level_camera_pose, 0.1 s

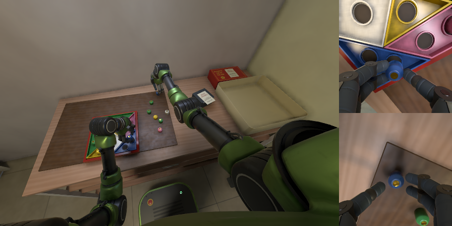R -92 662 713, 0 100 0, 64 0 -77, 32, tips 0 -25 145, 12 24 147, -12 24 147. L -228 639 308, 0 100 0, 43 0 90, 20, tips 0 19 145, 12 -18 146, -12 -18 147. Base. Camera 714, 0 80 60, 100 0 0
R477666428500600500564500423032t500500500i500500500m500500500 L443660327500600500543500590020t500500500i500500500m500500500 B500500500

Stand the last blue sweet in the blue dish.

R477669428500600500564500423032i500499500 L443664327500600500543500590005t500493498i500506498m500507497
